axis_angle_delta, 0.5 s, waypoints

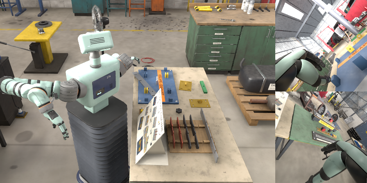R 255 -429 355, 0 0 -100, 100 0 0, 81, tips 13 -10 103, 18 89 104, 3 90 105. L -241 657 101, 37 53 -76, -44 -62 -65, 24, tips 12 -21 105, 17 -58 106, 3 -57 106. Base. Camera 1072 -806 1151, -55 61 -57, 74 67 0

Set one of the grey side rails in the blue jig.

right position: 0.0 -0.1 -0.1; thumb: 0.0 0.0 0.0; index: 0.0 0.0 0.0; middle: 0.0 0.0 0.0
left position: -2.4 -7.0 -4.2; rotation: 0.79 -0.48 0.38 22.0; gripper: 2.4; thumb: 0.0 0.0 0.0; index: 0.0 0.0 -0.1; middle: 0.0 0.0 0.0
base: 0.0 0.0 0.0
